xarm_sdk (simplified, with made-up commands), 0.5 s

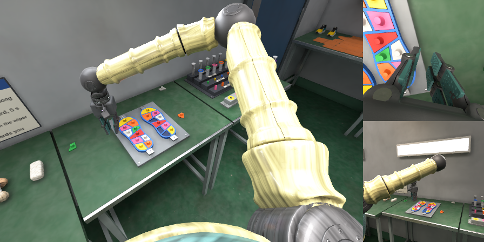R 737 -85 935, -1 0 -100, 42 91 0, 24. Base. Camera 120 -46 1481, 61 -39 -69, -54 -84 0
arm.set_servo_cartesian([737.1, -85.2, 934.7, -179.8, -0.6, 155.4])
arm.set_gripper_position(183)
base.move(0.0, 0.0, 0.0)

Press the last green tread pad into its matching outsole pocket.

arm.set_servo_cartesian([780.8, 60.8, 932.1, -179.4, -0.2, 103.2])
arm.set_gripper_position(244)
base.move(-0.1, 0.0, -0.1)
